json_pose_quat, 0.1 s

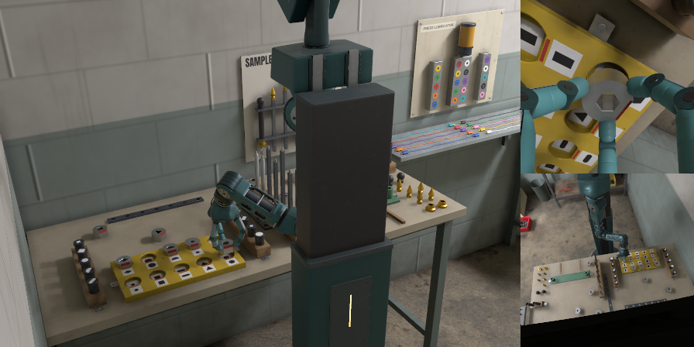R 295 186 66, 0 0 -100, -100 -9 0, 43, tips 0 -29 152, 26 15 152, -27 15 152. Base. Camera -1160 579 990, 86 -30 -42, -35 -94 -3
{"arm": {"position": [0.295, 0.186, 0.066], "rotation": [0.000, 0.739, -0.674, -0.002], "gripper": 0.043, "thumb": [0.000, -0.029, 0.152], "index": [0.026, 0.015, 0.152], "middle": [-0.027, 0.015, 0.152]}, "base": [0.000, 0.000, 0.000]}

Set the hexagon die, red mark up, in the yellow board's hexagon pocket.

{"arm": {"position": [0.294, 0.186, 0.066], "rotation": [0.000, 0.740, -0.673, -0.001], "gripper": 0.028, "thumb": [0.000, -0.004, 0.140], "index": [-0.006, 0.000, 0.135], "middle": [0.007, 0.001, 0.134]}}
